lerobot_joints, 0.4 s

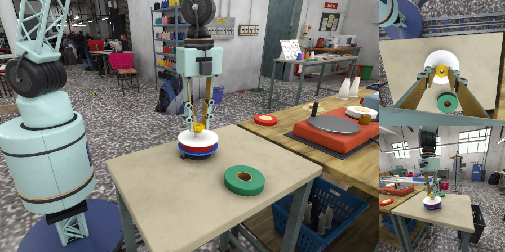R joints 45 24 123 0 33 56, 454 -429 117, 0 0 -100, 98 -20 0, 41. Torso joints 23. Camera 70 -983 402, 49 77 -40, 85 -53 0
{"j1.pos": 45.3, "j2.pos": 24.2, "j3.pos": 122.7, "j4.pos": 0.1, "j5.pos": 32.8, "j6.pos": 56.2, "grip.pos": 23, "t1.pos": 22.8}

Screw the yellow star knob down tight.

{"j1.pos": 45.3, "j2.pos": 24.3, "j3.pos": 122.6, "j4.pos": 0.0, "j5.pos": 32.9, "j6.pos": 76.6, "grip.pos": 18, "t1.pos": 22.8}
